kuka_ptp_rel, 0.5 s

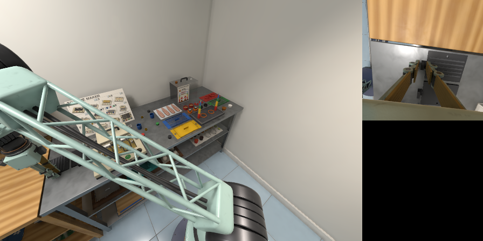R joints -38 56 75 0 48 -51, 773 584 35, 0 -1 -100, 100 -2 0, 26. Torso joints 154. Base. Camera 49 161 743, 63 -44 -64, -57 -82 0

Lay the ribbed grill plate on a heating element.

PTP_REL {A1 -0.01, A2 0.05, A3 -0.03, A4 -0.01, A5 -0.01, A6 0.02}
GRIP(0.0)
